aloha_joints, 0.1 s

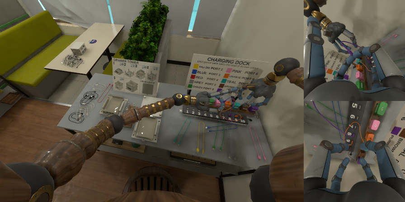R joints 86 80 -94 98 79 -86 56, 574 -635 240, 3 -1 -100, 73 -69 2, 56, tips 0 -38 179, 38 0 179, 0 38 179, -38 0 179. L joints 1 40 -72 78 126 -28 3, 533 -452 274, -10 -99 1, -99 10 0, 0, tips 0 8 161, 128 0 172, 0 -8 162, -115 0 177. Torso joints 510. Base. Head 0 54. Camera 109 -6 885, 59 0 -81, 0 -100 0
[0.017, 0.703, -1.264, 1.362, 2.191, -0.488, 0.048, 0.00, 0.000, 0.008, 0.161, 0.128, 0.000, 0.172, 0.000, -0.008, 0.162, -0.115, 0.000, 0.177, 1.505, 1.398, -1.633, 1.713, 1.373, -1.509, 0.977, 0.29, 0.000, -0.038, 0.179, 0.038, 0.000, 0.179, 0.000, 0.038, 0.179, -0.038, 0.000, 0.179, 0.510, 0.000, 0.000, 0.000, -0.002, 0.942]

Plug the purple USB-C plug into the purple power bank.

[-0.040, 0.713, -1.195, 1.268, 2.231, -0.539, -0.009, 0.00, 0.000, -0.002, 0.154, 0.129, 0.000, 0.171, 0.000, 0.008, 0.148, -0.115, 0.000, 0.177, 1.503, 1.469, -1.562, 1.721, 1.459, -1.574, 0.975, 0.29, 0.000, -0.038, 0.180, 0.038, 0.000, 0.179, 0.000, 0.038, 0.179, -0.038, 0.000, 0.179, 0.510, 0.000, 0.000, 0.000, -0.001, 0.943]
